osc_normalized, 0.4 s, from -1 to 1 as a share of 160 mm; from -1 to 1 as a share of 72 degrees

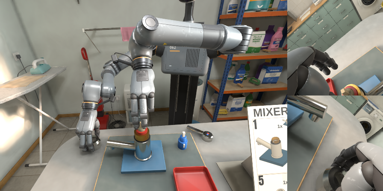R 674 -287 26, 1 0 -100, 97 23 1, 50, tips 17 14 124, 27 81 125, 6 80 125, -13 42 57. L 666 -72 207, 1 1 -100, -92 -39 -1, 82, tips 17 3 124, 28 -95 125, 6 -96 125, -13 -40 66. Base. Camera 985 70 453, -82 -33 -46, -35 94 -4

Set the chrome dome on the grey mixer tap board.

[0.000, -0.002, -0.045, 0.000, 0.000, 0.000, 0.27, 0.000, 0.000, 0.000, 0.000, 0.000, 0.000, 0.000, 0.000, 0.000, 0.000, 0.000, 0.000, 0.002, -0.004, 0.003, -0.001, 0.002, 0.002, -0.71, 0.000, 0.000, 0.000, 0.000, 0.000, 0.000, 0.000, 0.000, 0.000, 0.000, 0.000, 0.000, 0.000, 0.000, 0.000]
